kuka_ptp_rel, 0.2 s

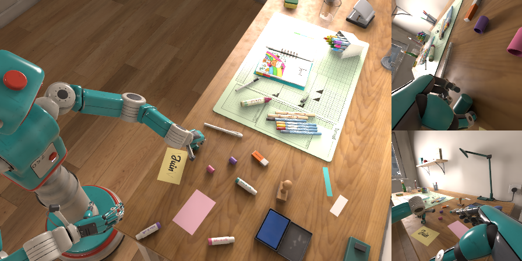R joints 67 46 -32 108 -80 57 -138, 381 -46 203, -23 84 -49, 92 35 16, 63, tips 10 -8 81, 14 69 82, 3 70 83, -8 70 80, -19 69 68. L joints 64 40 -41 74 18 -99 74, 448 313 14, -5 5 -100, -42 -91 -2, 22, tips 10 -9 82, 10 -53 83, 4 -29 48, -7 -27 42, -15 -26 38. Torso joints 207. Camera 680 -190 948, -24 50 -83, 88 47 3

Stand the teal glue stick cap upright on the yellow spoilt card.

R: PTP_REL {A1 -0.01, A2 0.04, A3 0.02, A4 0.10, A5 -0.02, A6 -0.02, A7 0.07}
L: PTP_REL {A1 3.98, A2 -3.71, A3 -2.35, A4 -7.85, A5 -1.24, A6 -1.66, A7 -4.02}
L: GRIP(21.1)
